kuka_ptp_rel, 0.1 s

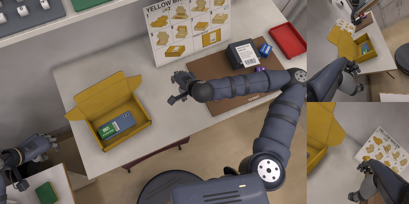R joints 90 61 -90 132 54 -83 81, 474 -215 1004, 0 1 -100, 99 -13 0, 75, tips 15 2 124, 21 92 126, 4 92 125, -12 92 122, -27 93 108. L joints 73 74 -65 97 116 -75 -52, 486 338 1027, 0 -1 -100, -31 95 -1, 31, tips 15 -24 124, 21 -70 126, 4 -69 125, -13 -70 122, -28 -72 109. Torso joints 696. Base. Camera 173 81 1945, 31 -18 -94, -49 -87 0

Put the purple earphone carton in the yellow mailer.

R: PTP_REL {A1 -0.01, A2 4.68, A3 -0.01, A4 0.51, A5 0.31, A6 1.78, A7 -2.21}
R: GRIP(75.6)
L: PTP_REL {A1 0.00, A2 0.00, A3 -0.01, A4 0.06, A5 -0.03, A6 0.03, A7 0.05}
L: GRIP(31.0)
